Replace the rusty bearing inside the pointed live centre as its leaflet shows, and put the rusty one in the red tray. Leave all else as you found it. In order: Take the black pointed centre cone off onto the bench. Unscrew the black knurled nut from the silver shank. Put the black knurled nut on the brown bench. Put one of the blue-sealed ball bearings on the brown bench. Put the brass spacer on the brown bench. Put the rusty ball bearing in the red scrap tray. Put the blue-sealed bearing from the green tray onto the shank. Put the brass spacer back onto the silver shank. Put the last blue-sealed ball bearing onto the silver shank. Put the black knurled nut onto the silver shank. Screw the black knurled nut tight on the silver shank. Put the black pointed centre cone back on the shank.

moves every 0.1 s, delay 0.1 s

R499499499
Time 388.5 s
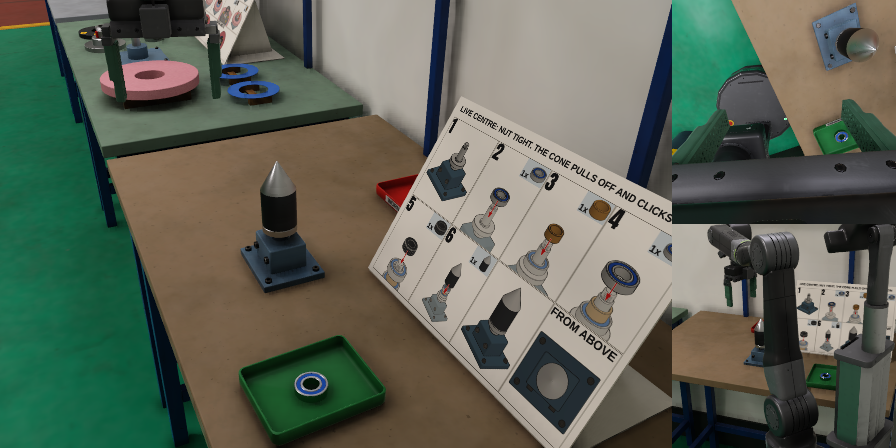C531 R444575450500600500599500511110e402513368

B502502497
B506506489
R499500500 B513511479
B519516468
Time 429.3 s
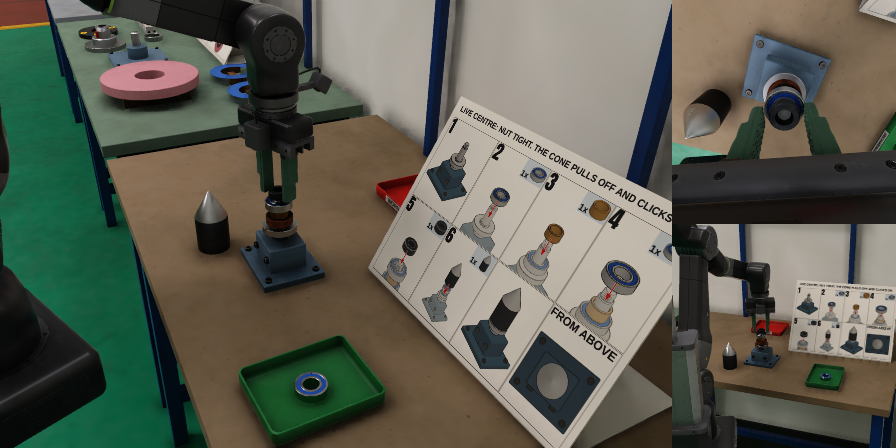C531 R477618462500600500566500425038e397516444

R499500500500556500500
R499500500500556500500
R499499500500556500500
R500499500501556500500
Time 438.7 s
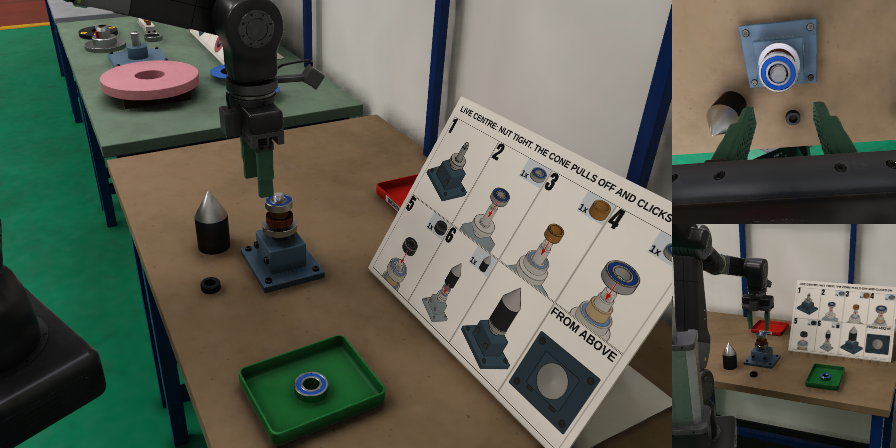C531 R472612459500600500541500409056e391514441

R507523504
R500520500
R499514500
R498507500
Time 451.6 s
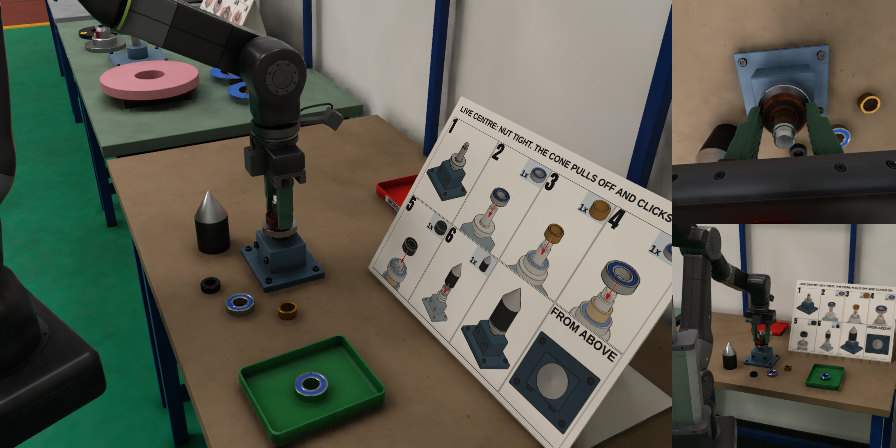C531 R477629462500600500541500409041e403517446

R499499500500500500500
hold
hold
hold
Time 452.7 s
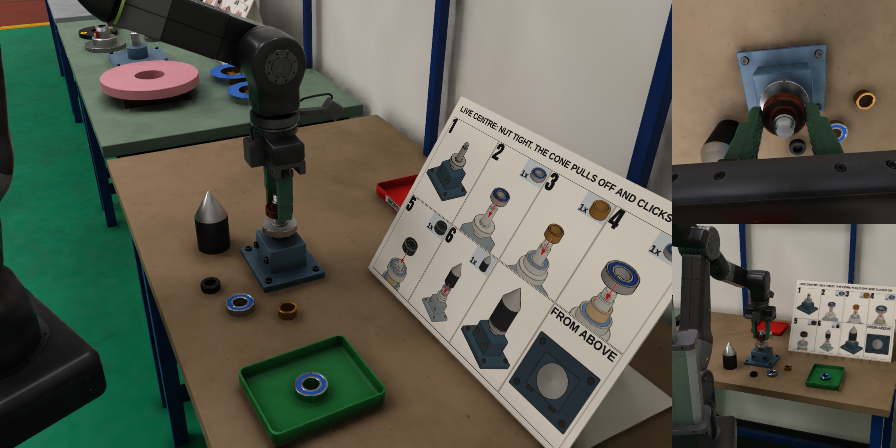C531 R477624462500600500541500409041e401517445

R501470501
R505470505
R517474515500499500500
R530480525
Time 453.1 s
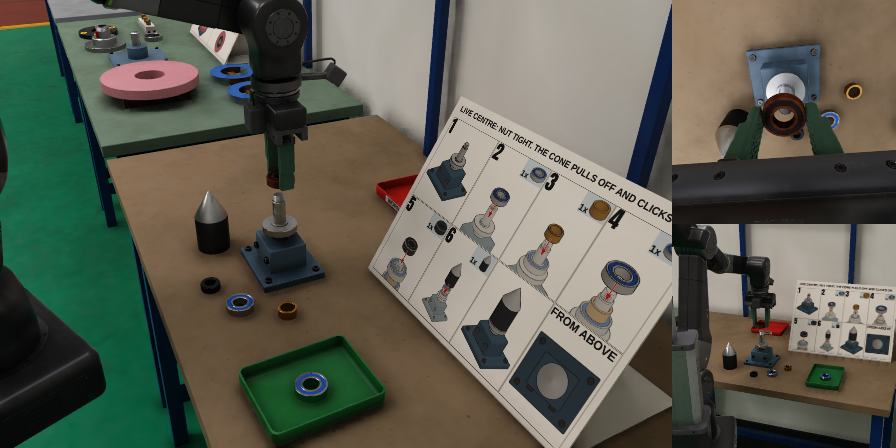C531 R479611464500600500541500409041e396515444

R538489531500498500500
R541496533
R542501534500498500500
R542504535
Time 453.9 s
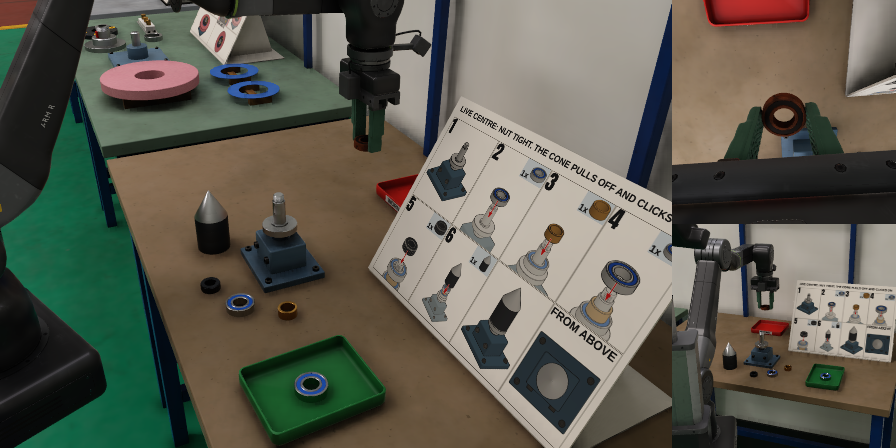C531 R514611493500600500545500411041e426532462

R538521532500498499500
R537524530
R533530527500499500500
R528534523501499500500
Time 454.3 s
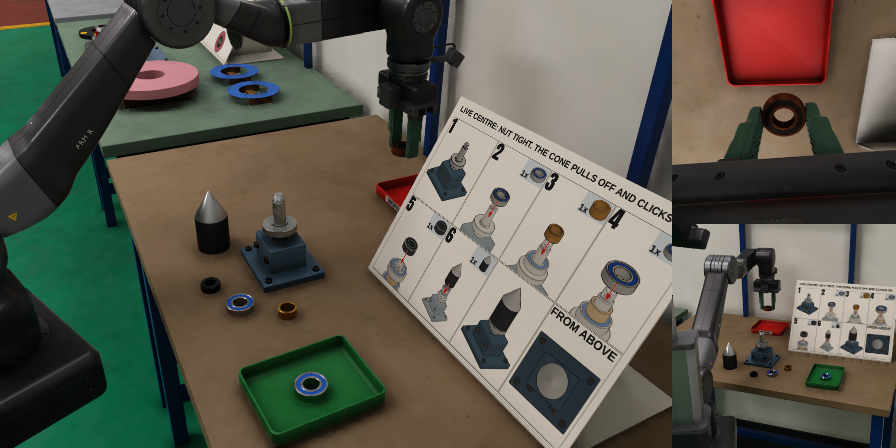C531 R530621506500600500548500412041e442550473

R520534517
R513531511500499499500
R506526506
R502520503
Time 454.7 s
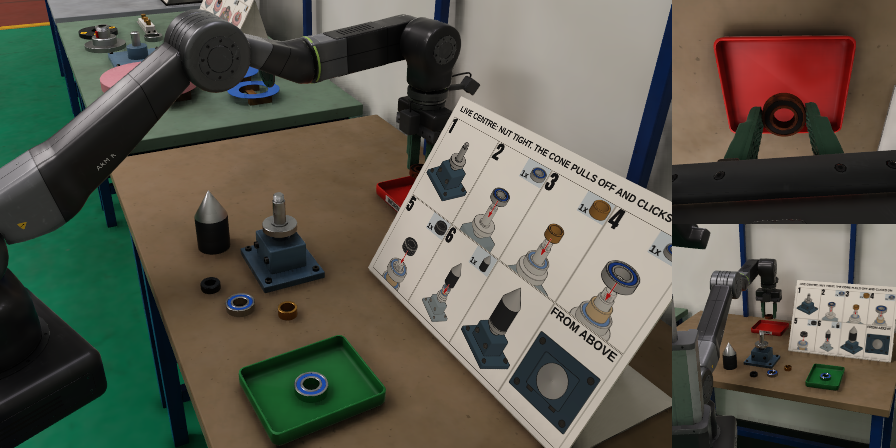C531 R539635513500600500549500413041e452568480

R500510501
hold
hold
hold
hold
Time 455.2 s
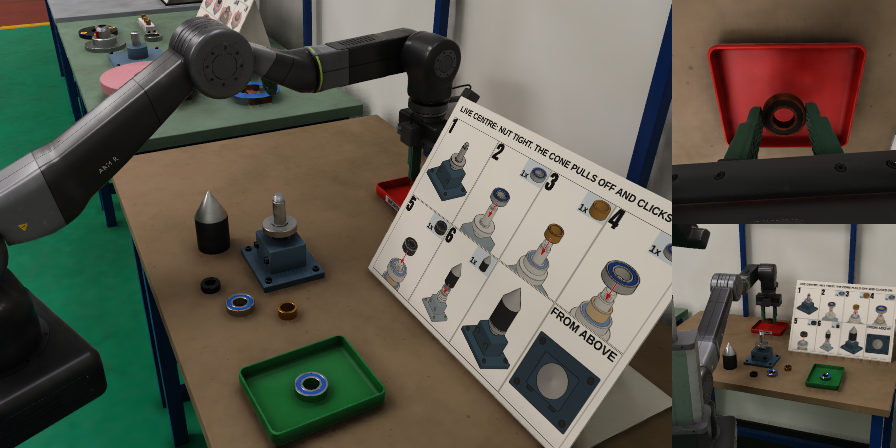C531 R539639514500600500549500413041e453571481

R499504499
R499509499
R499514500
R499515500
R498513500
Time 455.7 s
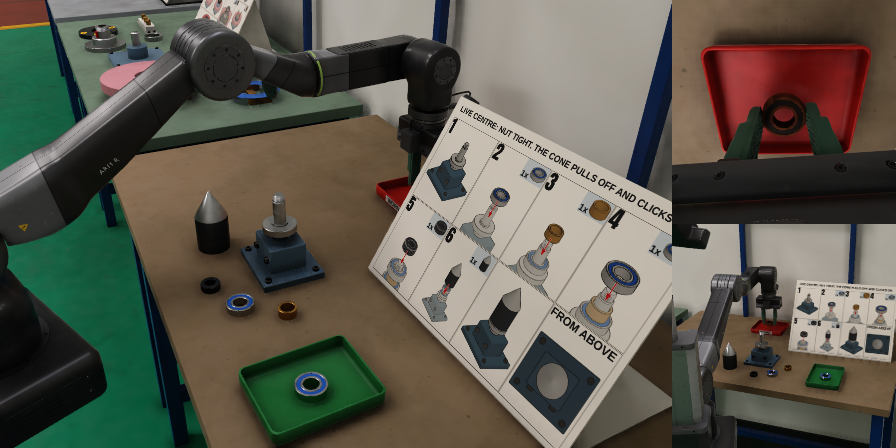C531 R539643513500600500549500413041e453572481

R498509500
R499504500
R499502500500500500514
hold
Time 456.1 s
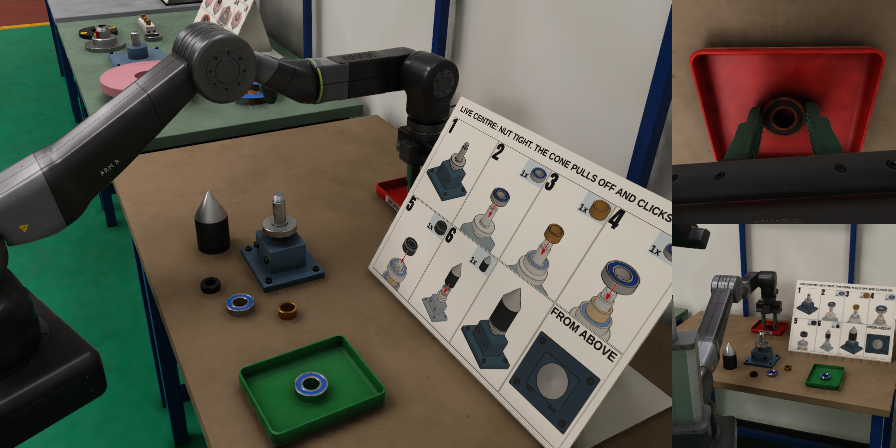C531 R539648514500600500549500413041e454573481

hold
hold
hold
hold
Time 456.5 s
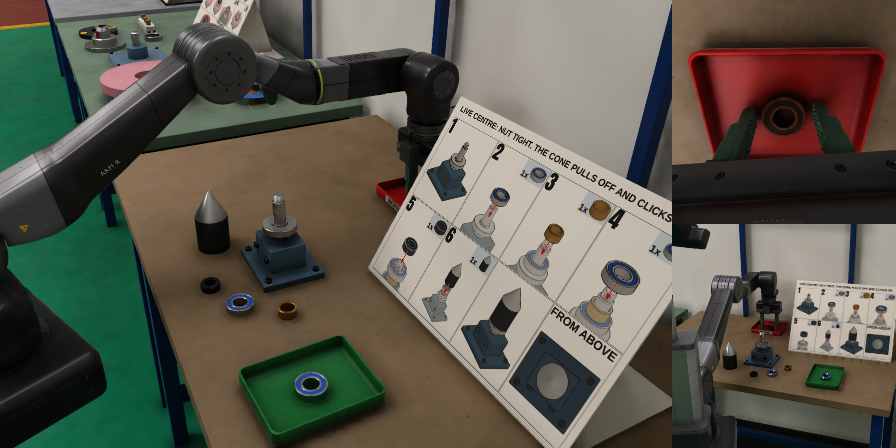C531 R539648514500600500549500413055e454573481

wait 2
R498491500
R497482499500500500504
R490478498
R481478496
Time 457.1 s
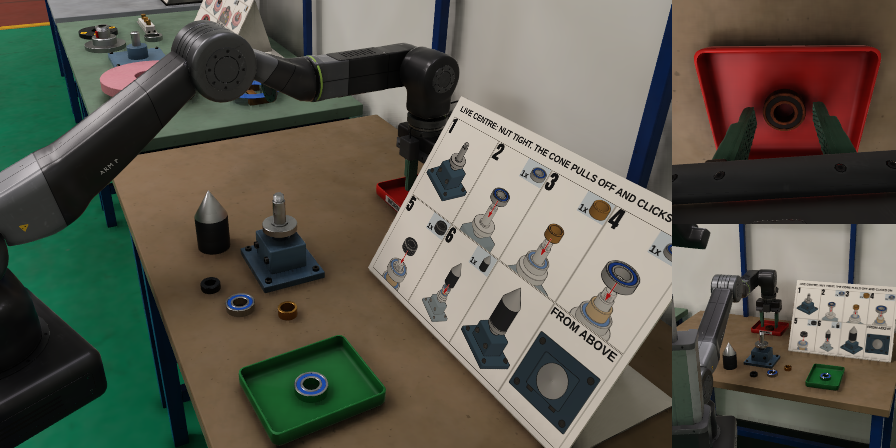C531 R539645513500600500549500413055e453571481

R469477490500502499500
R461477482500503500500
R458479473500505500500
R461482467500506500500
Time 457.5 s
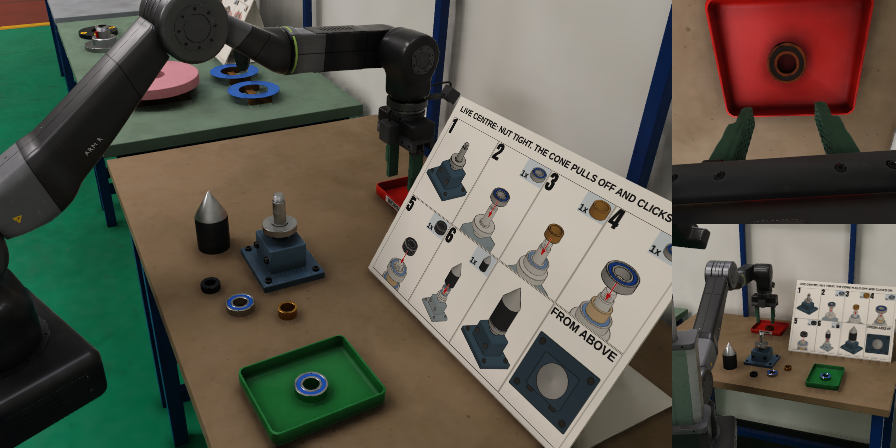C531 R527636509500600500547500412059e443554476

R464484461500507500500
R468487458500508501500
R471489455500508501500
R474491453500509500500
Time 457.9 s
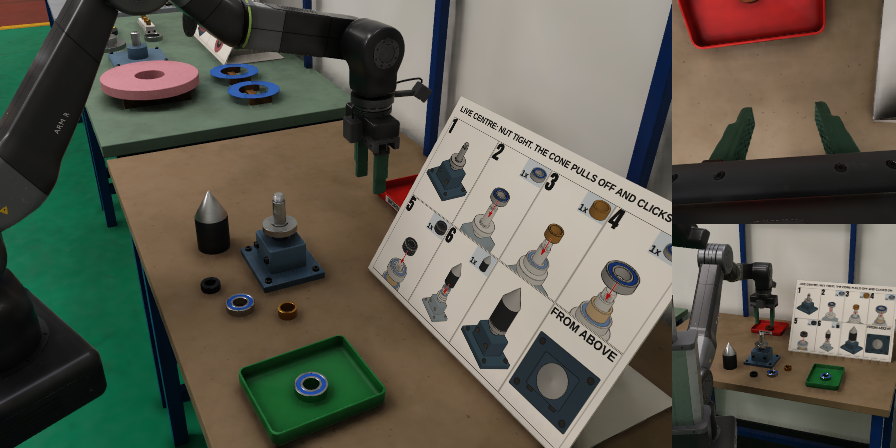C531 R512629493500600501537500407059e430536465

R476493452500509500500
R478494450499509501500
R481496449499510501500
R483497449500510500500
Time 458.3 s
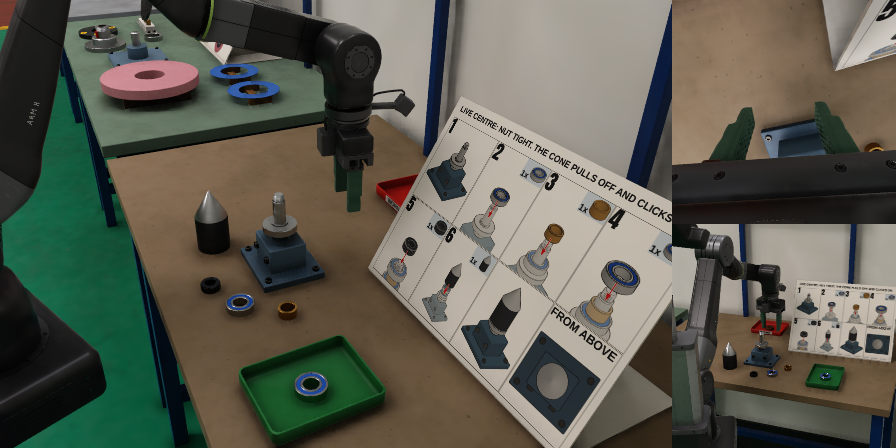C531 R502627472500600501525501403059e421527454

R484499448500510500500
R484500448499510500500
R486501448499510500500
R488502447499509500500
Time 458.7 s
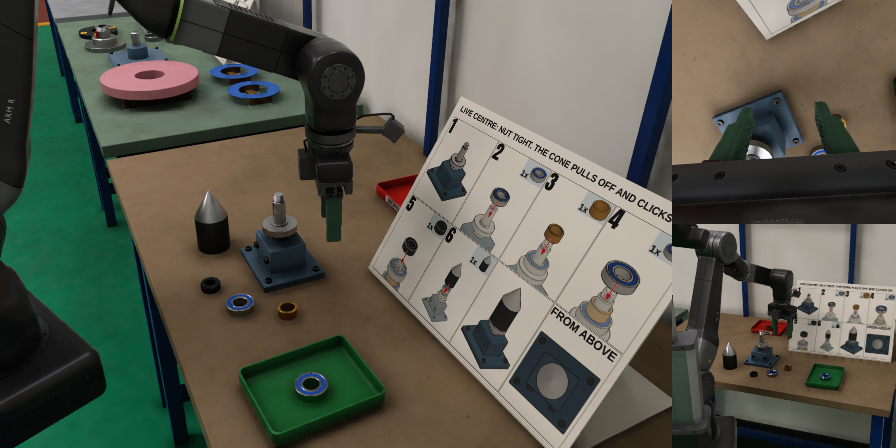C531 R496626450500600501510501400059e415522444

R489504447500509500500
R490505447500510500500
R491507447499510500500
R492509448499509500500
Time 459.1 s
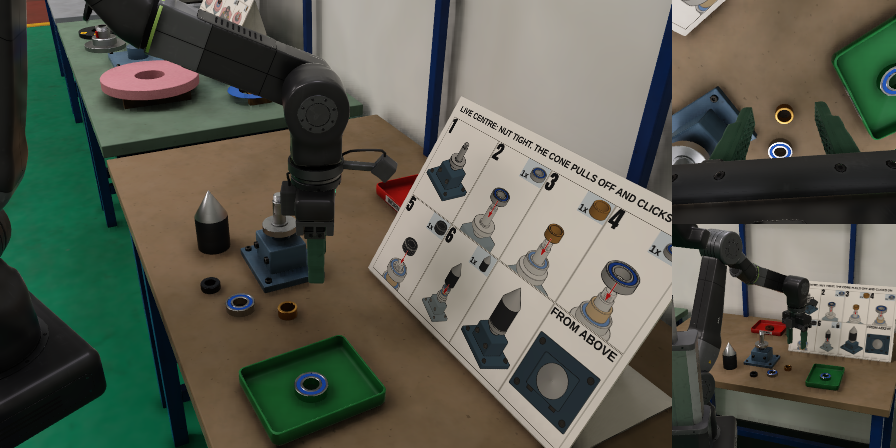C531 R492628427500600501496501400059e413521435

R494511450499508500500
R495513452499508500500
R497515459499506500500
R499515468500505500500
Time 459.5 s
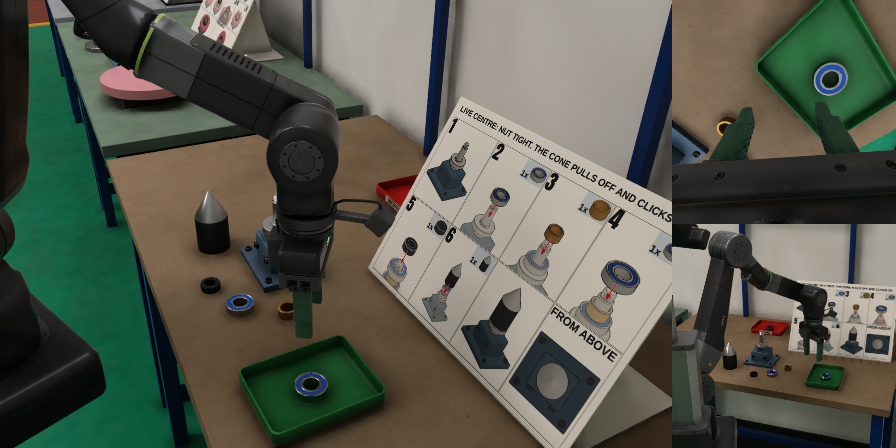C531 R490633405500600500483500401059e417522427

R500514477
R501512484
R500507492499501500500
hold
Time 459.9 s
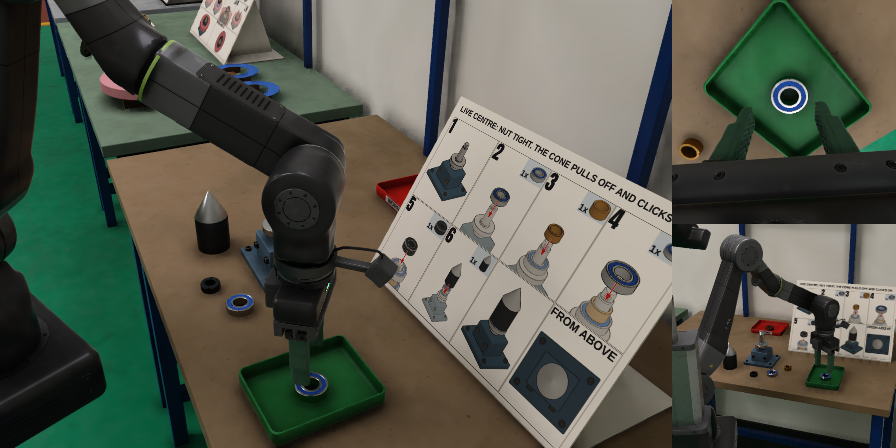C531 R490639394500600501479501402059e422525422

hold
hold
R501504500
R501509499
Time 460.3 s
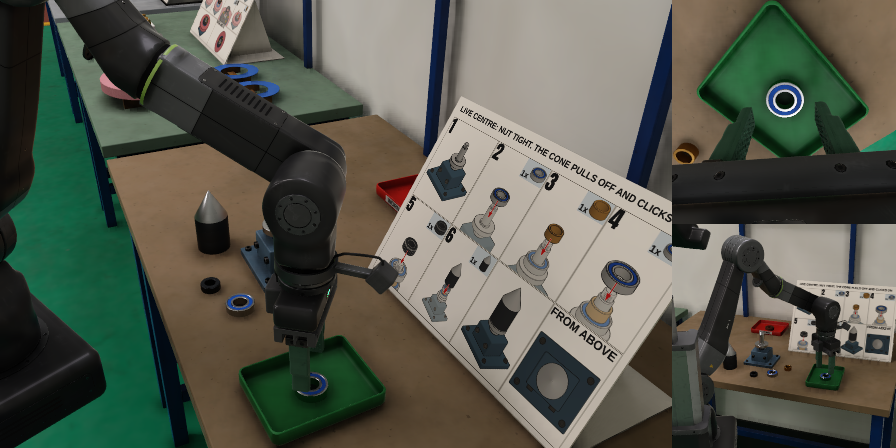C531 R490640393500600500478500403059e422525422

R501514499
R500516499
R499514500
R498509501
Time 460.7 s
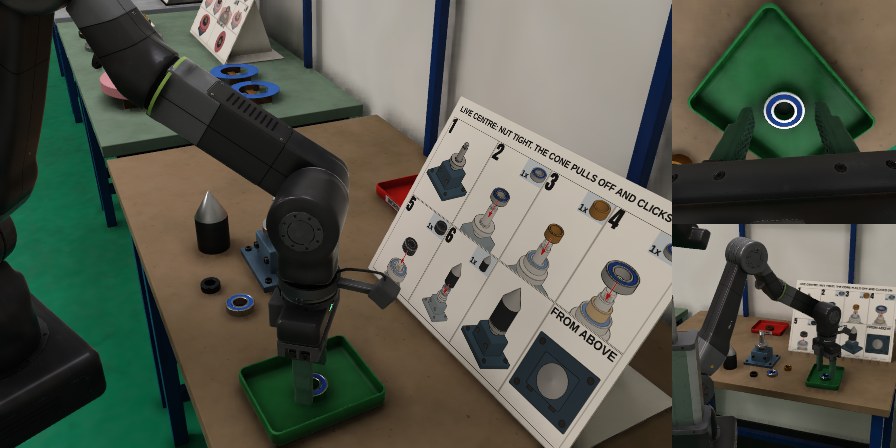C531 R491646393500600500478500403059e426527421

R499505501
hold
hold
R499499500500500500460
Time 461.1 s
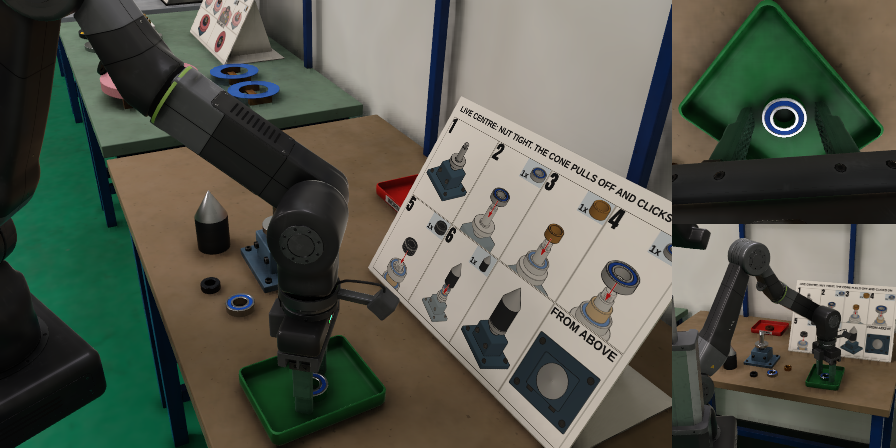C531 R491649393500600500478500403059e427528421

R499499500500500500460
R499499500500500500460
hold
R499499501500500500460
R499499501500500500490
R499499501500500500490
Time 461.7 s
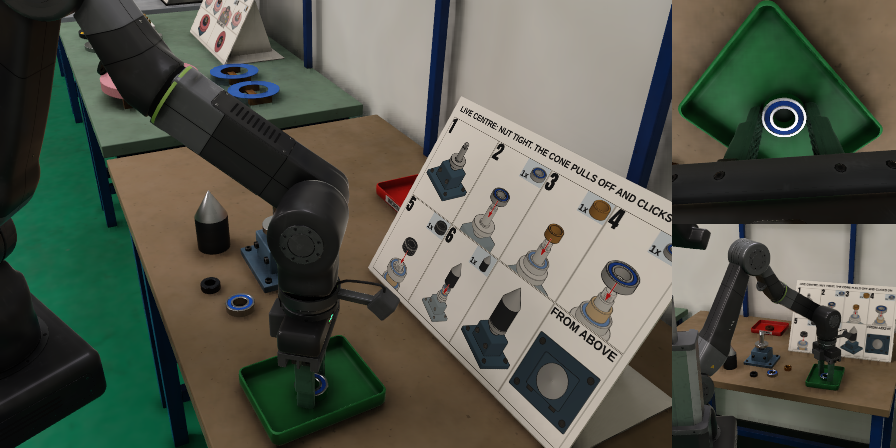C531 R491648393500600500478500403041e427528421

R499499500500500500490
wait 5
R499491500
R499482501
R499472502500499499500
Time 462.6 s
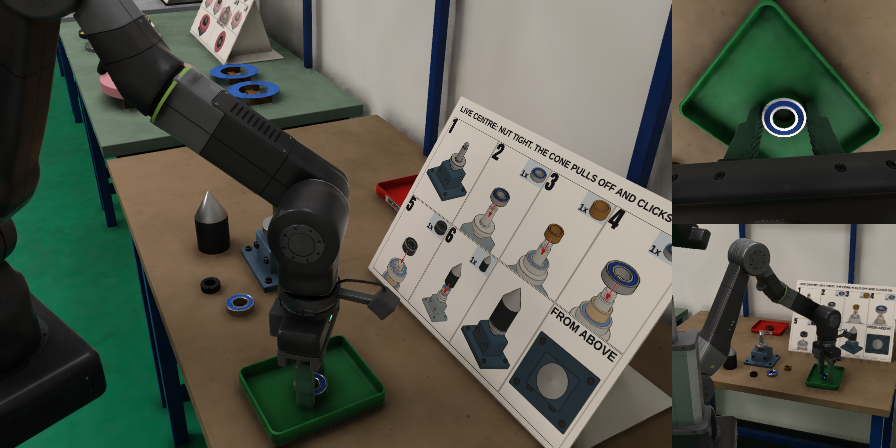C531 R490647393500600500478500403041e427528421

R498464505
R497458512500497500500
R496456520500494500500
R494459530500492500500
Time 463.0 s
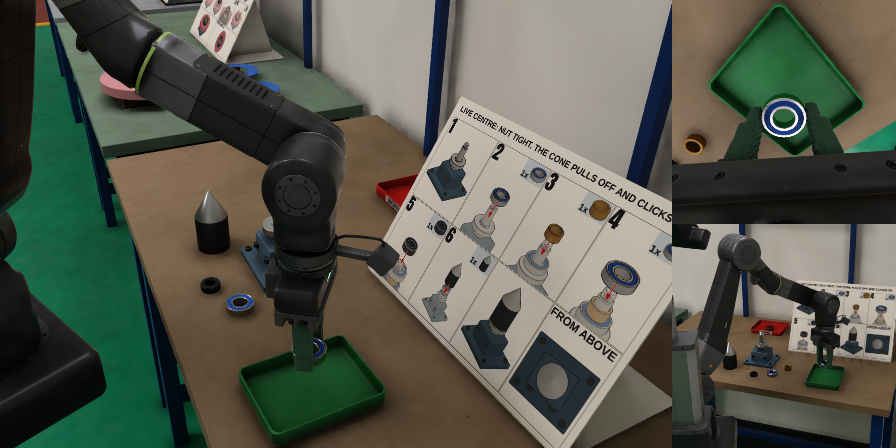C531 R490633395500600500480500402041e418523423

R493463536500491500500
R492469541500489501500
R491474544500488500500
R491478547500488500500
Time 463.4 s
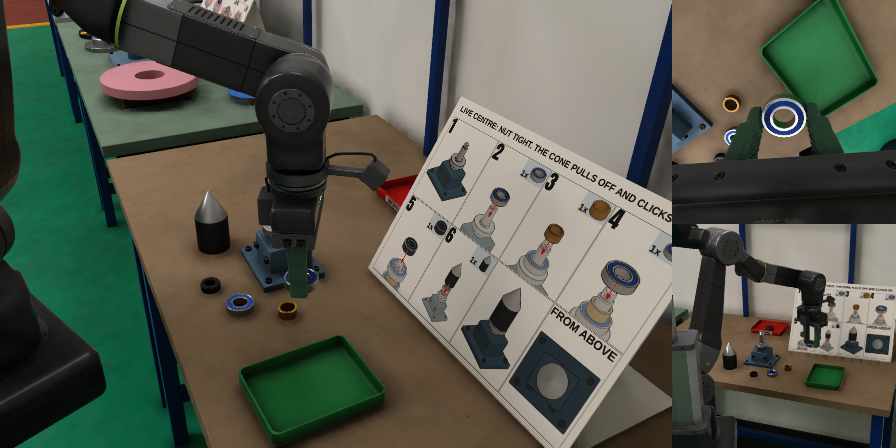C531 R487617410500600500494500400041e406518430

R490481548501487500500
R490486549501487500500
R490489550501487500500
R490493551500487500500
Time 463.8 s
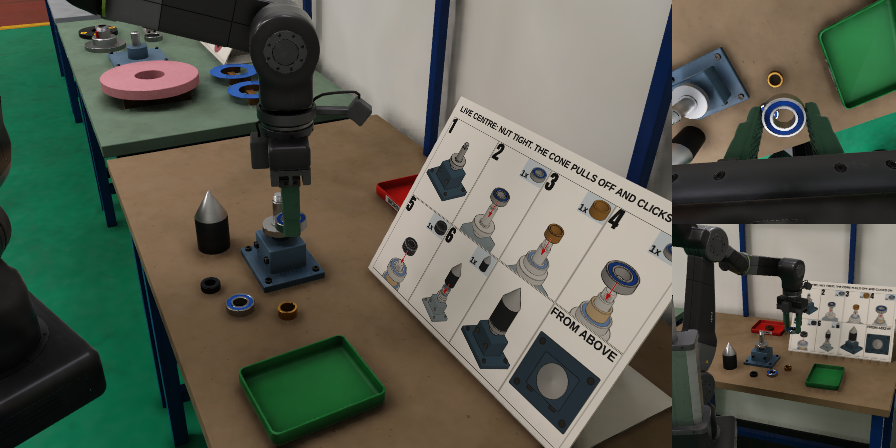C531 R483609430500600500512500401041e398515435

R490496551500487500500
R490501548501487500500
R491505543501488501500
R493511533501491500500
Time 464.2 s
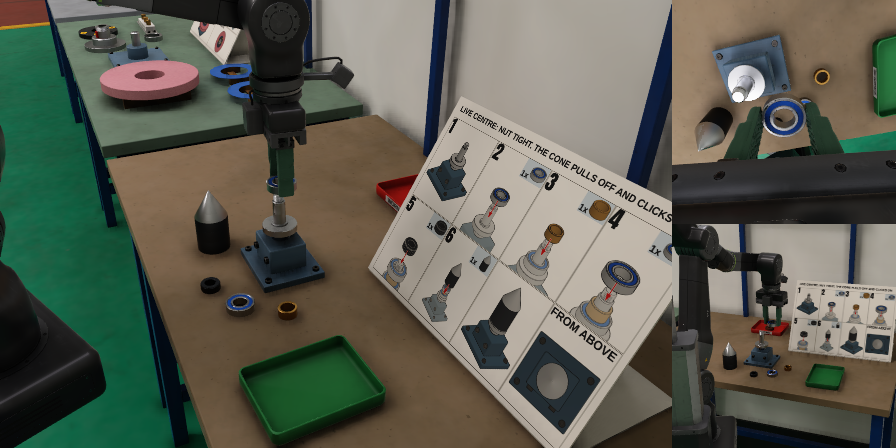C531 R479608451501600500532499405041e394514440

R496515524500494500500
R497516513500497500500
R499513505
R499507500
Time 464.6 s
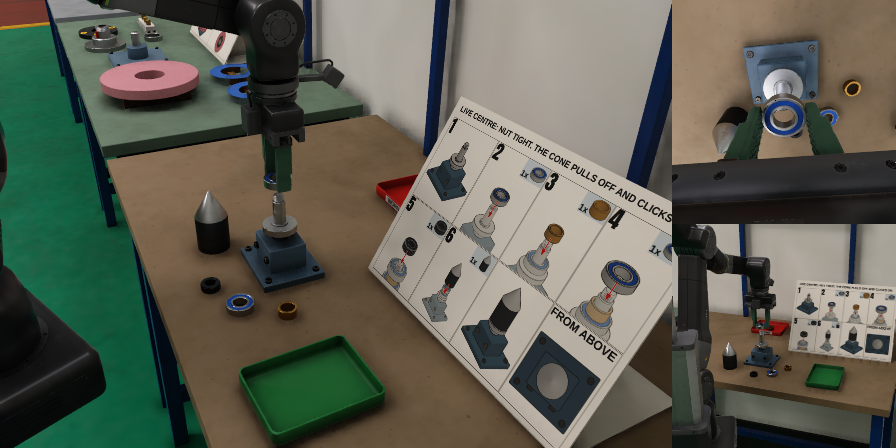C531 R477614462500600499541500409041e396515443

hold
hold
hold
R499500500
R500503500
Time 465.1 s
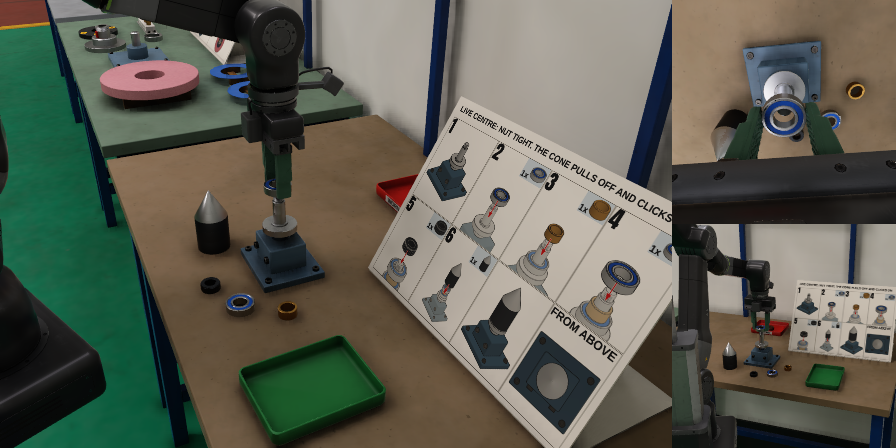C531 R477616462500600500541500409041e396515444

R500505500
R499505500
R499505499
R499505500
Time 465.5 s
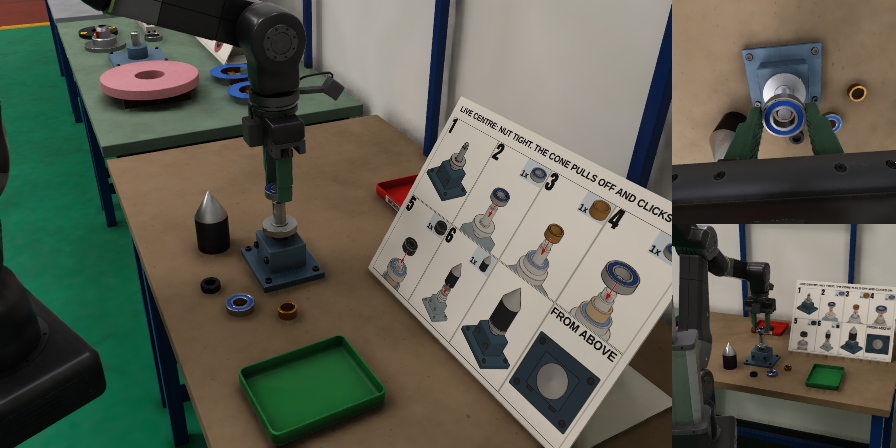C531 R477617462500600500541500409041e397516444

R499505500
R499504500
R499504500
R499505500
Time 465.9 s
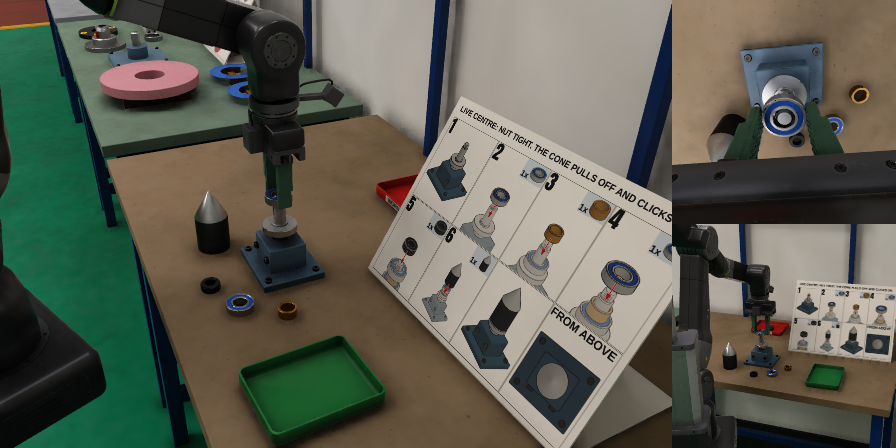C531 R477620462500600500541500409041e398516444

R499505500
R499505500
R499505500
R499505500
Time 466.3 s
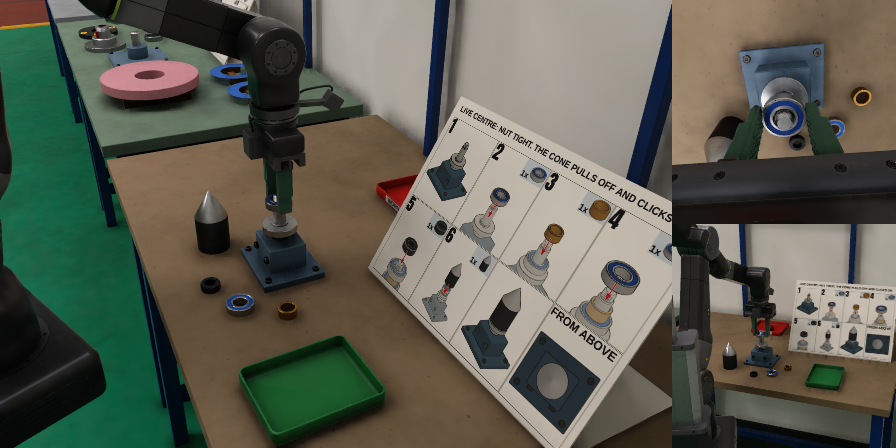C531 R477622462500600500541500409041e400516445

R499505500
R499505500
R499505500
R499505500
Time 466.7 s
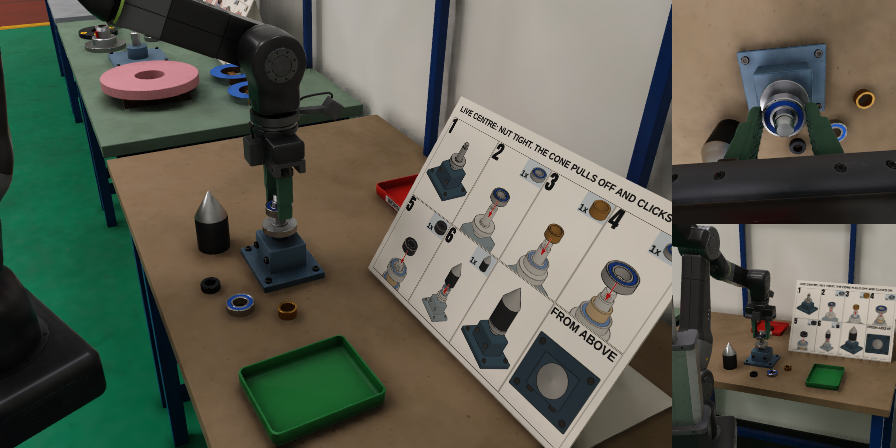C531 R477625462500600500541500409041e401517445

R499505500
R499505500
R499504500
R499504500
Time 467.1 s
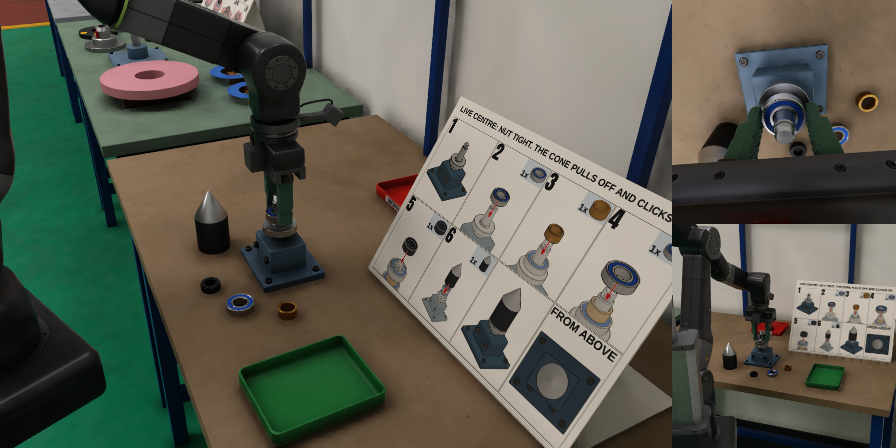C531 R477627462500600500541500409041e402517446

R499503500
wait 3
R499499500500500500516
hold
hold
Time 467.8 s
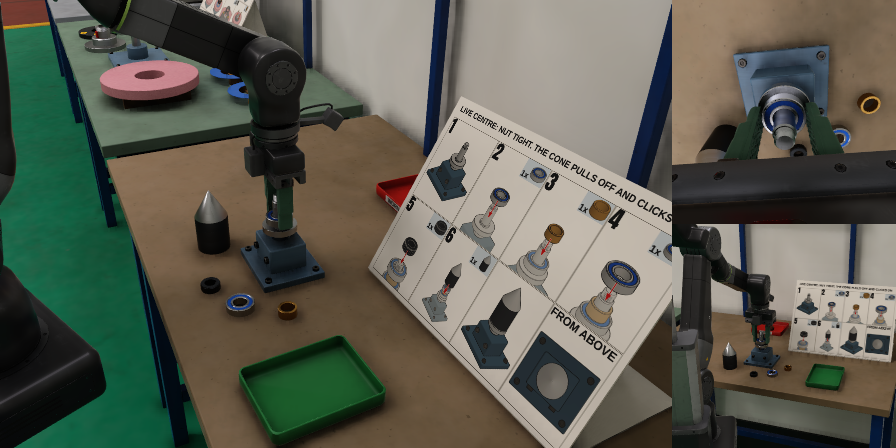C531 R477629462500600500541500409041e403517446

hold
hold
hold
R499495500
R499488500
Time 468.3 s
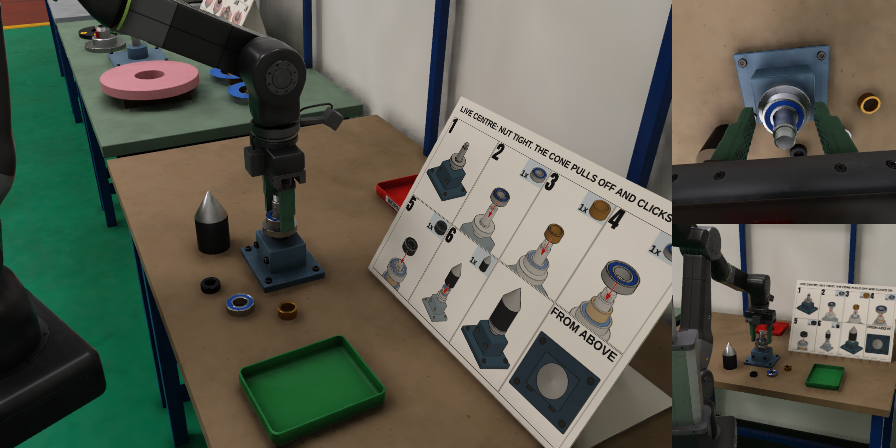C531 R477629462500600500541500409057e403517446

R499480500
R499475500
R499473499500500500488
R500472499
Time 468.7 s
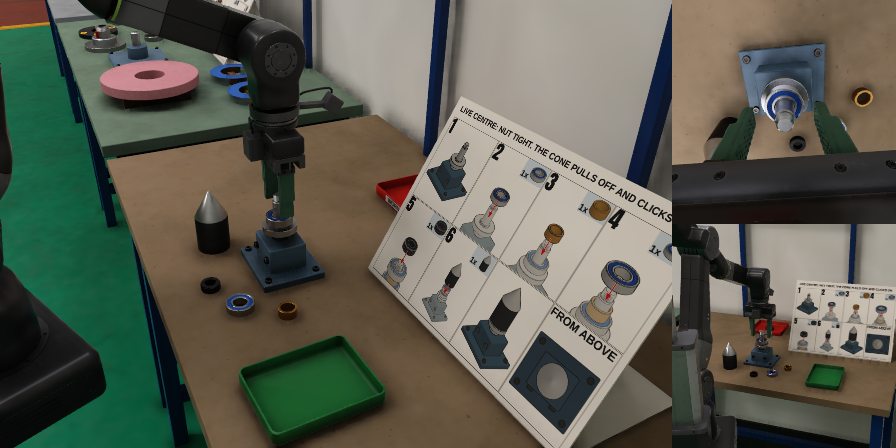C531 R477621462500600500541500409057e399516445

R501475490
R502480476
R503492463
R504506456
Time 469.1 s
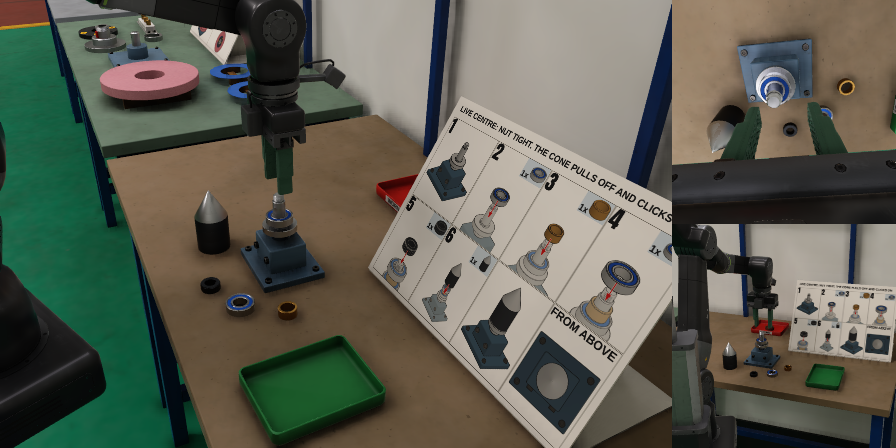C531 R478611458500600500541500409045e395515442

R505520456500500500500
R505530461
R503537468
R502541476
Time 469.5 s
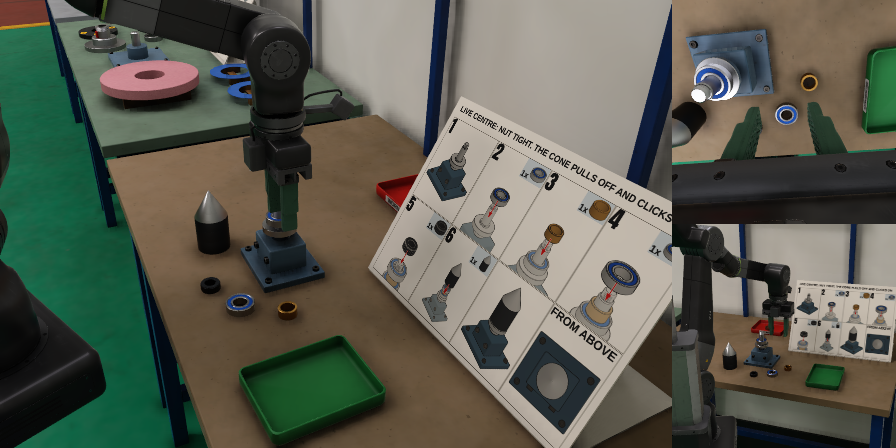C531 R480618440500600501541501409045e399515438

R501540484
R500536490
R499529495
R499522498
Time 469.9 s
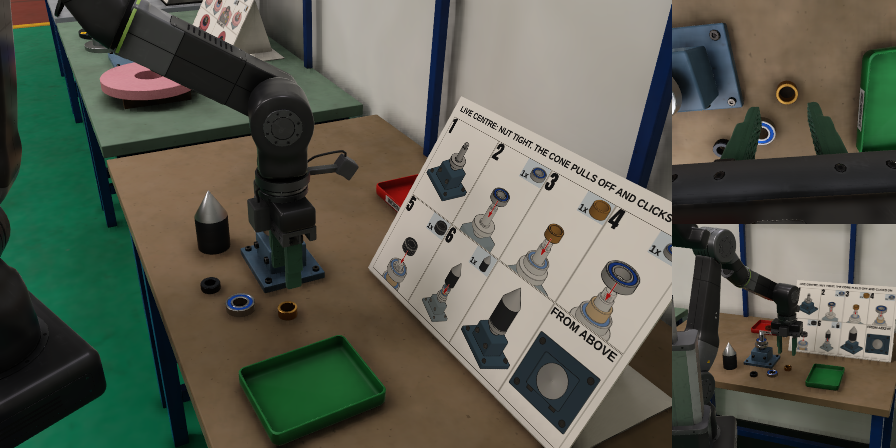C531 R481635432500600500541501409045e409519437

R499514500
R499506500
hold
hold
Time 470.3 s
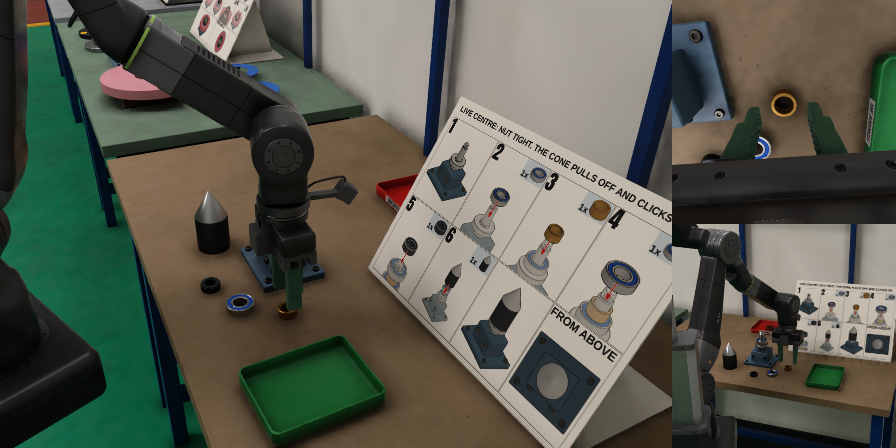C531 R481642431500600500541500409045e413521438

R499507501
R499515501
R499517500
R499513500
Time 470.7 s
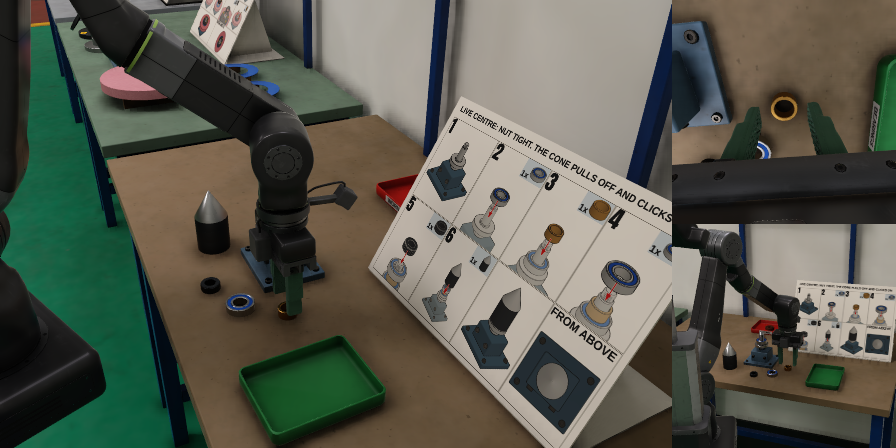C531 R481645431500600500541500409045e416522438

R499507500
hold
hold
R499499500500500500460
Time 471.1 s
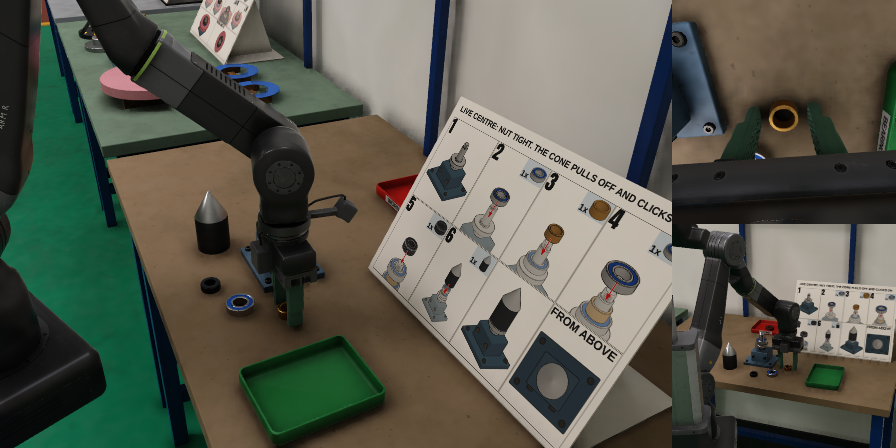C531 R481649431500600500541500409045e418523438

R499499500500500500460
R499500501500500500460
hold
R499499500500500500468
R499499500
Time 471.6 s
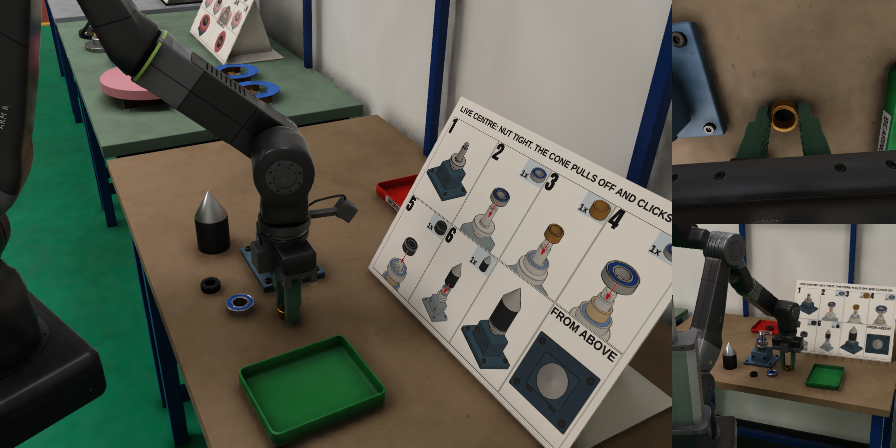C531 R481649431500600500541500409026e418523438

hold
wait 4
R499492500
R499483500
R498473501
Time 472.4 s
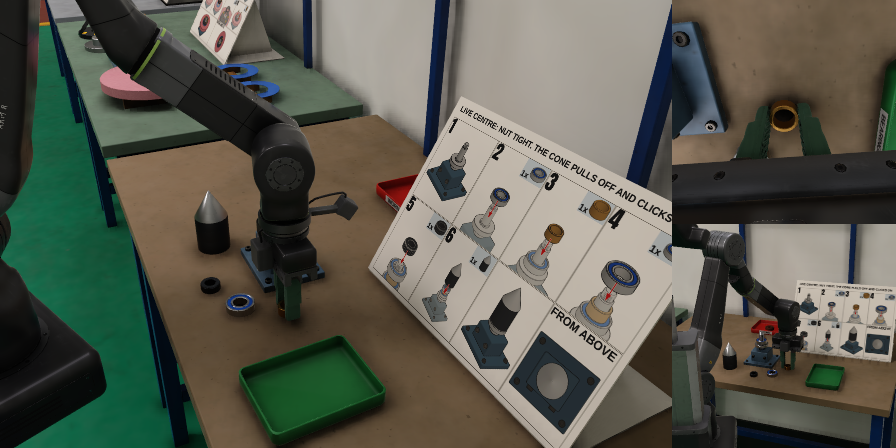C531 R481647431500600500541500409026e418523438

R498465502
R498458507
R498454512
R497455520
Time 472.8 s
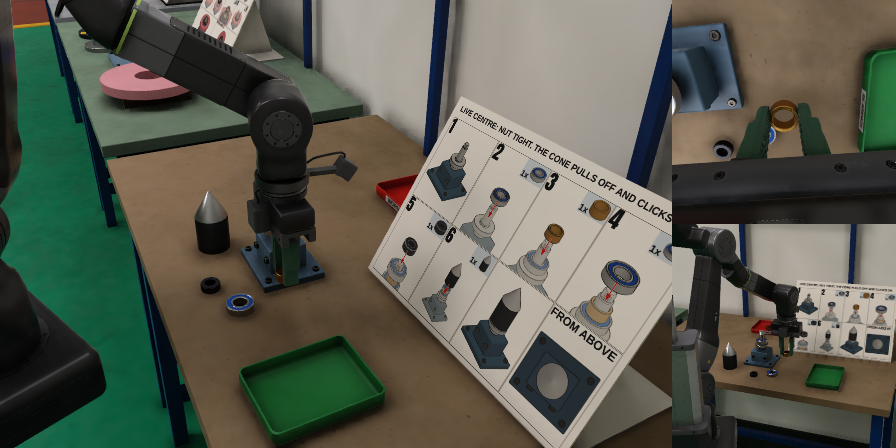C531 R481631433500600500541500409026e408518437

R495458526
R495463533
R495469538
R494478540
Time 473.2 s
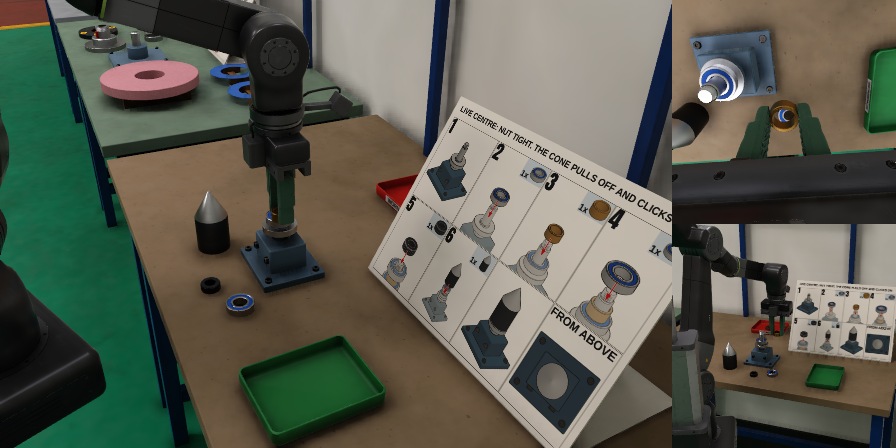C531 R479614445500600500541500409026e397515439

R494487539
R495499532
R497509524
R498513513
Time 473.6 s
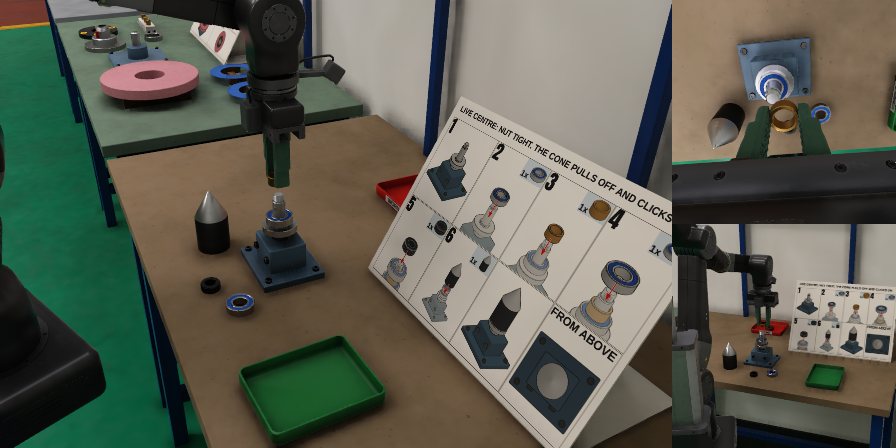C531 R477611460500600500541500409026e394515442

R499512505
R499507500
hold
hold
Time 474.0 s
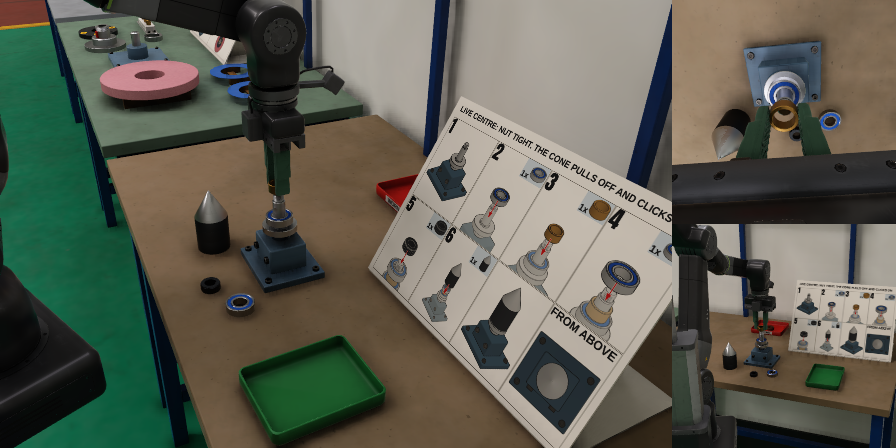C531 R477615462500600500541500409026e397515443

hold
R499501500
R500503500
R500504500
R499505500
